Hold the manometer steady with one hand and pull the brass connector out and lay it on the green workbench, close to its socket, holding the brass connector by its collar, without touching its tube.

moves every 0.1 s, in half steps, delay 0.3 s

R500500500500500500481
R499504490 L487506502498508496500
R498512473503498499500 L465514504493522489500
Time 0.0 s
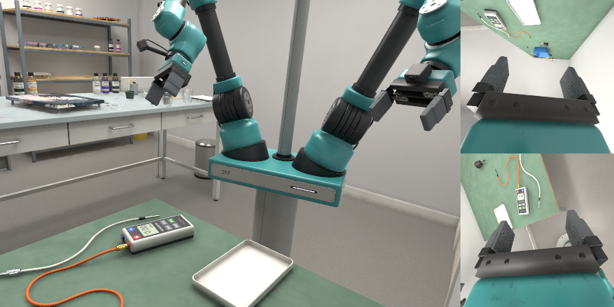C517 R456529460473575440440536571094 L581523401437567461551497414094

R496522453508498498500 L440524511486536480500
R494528436508498498500 L419530514482550475500
R494532429508498498500 L412536515482556473500
R495534427508498498500 L407538514480560472500
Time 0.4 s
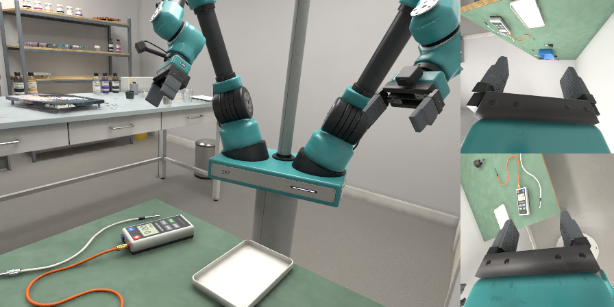C517 R456530458474576440440536571075 L578525401437569464544493410094

R496534430507498500500 L409538515478558475500
R495536427507498500500 L410540514477558477500
R494536429507498500500 L412540515477558477500
R494538429508498498500 L410540514478558478500
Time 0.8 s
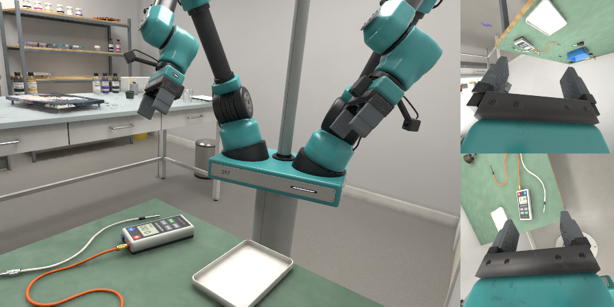C517 R455538441476580446439531573075 L557533405441578480495472404094

R496538430507500500500 L413542513477558479500
R494540429509500501500 L411544512476560481500
R495538431509500501500 L416542512476558481500
R493540430507500500500 L414544511475558480500
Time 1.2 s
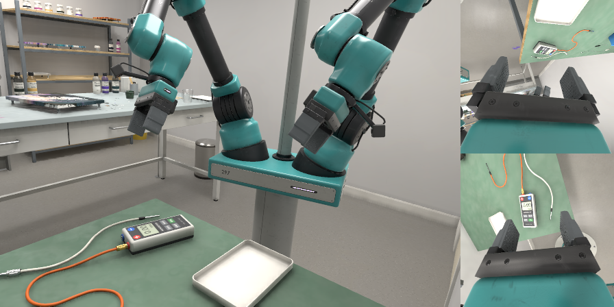C517 R453546425477584451438527574075 L537542408449586491450462422094

R495542431509502501500 L414546511474562482500
R494544433509502501500 L414548511474564485500
R495546434509502501500 L418548509474564485500
R493548438512502500500 L419548510473564484500
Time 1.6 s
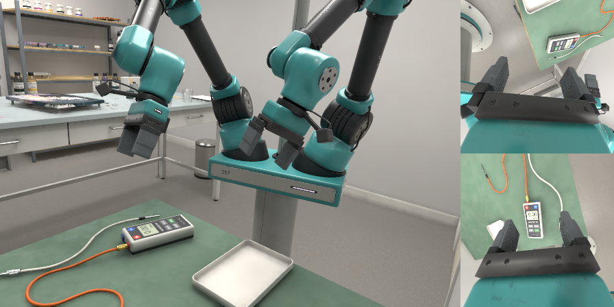C517 R452554412477587456438522576075 L520551410459591495420461455094

R496546441512502500500 L425548508472564485500
R494546448512502500500 L433548506473562486500
R496546453514502499500 L440548503476564486500
R495544462515504498500 L450544502476564486500
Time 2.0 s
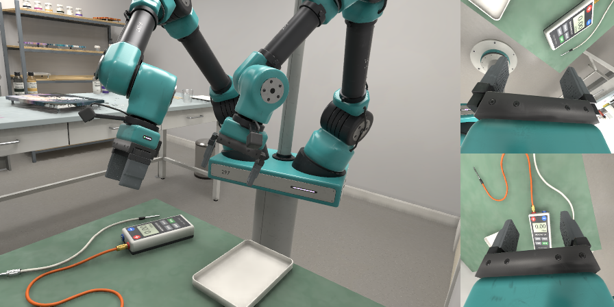C517 R451565396476591465440514579075 L500563413469595494405470513094

R495542469515504498500 L460542501477560488500
R497536482515502498500 L473534502480552490500
R499526490512500496500 L486524501485540491500
R499516495508502498500 L494516499490528494500
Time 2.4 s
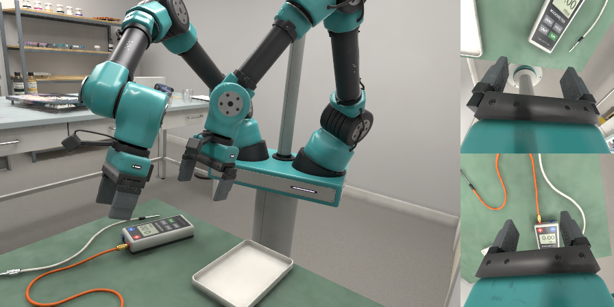C517 R450574387477594474441507581075 L489572414475596490418485556094

R498508499505502499500 L498510499495516497500
R500504500503500499500 L500504500497508498500
L498502499
hold
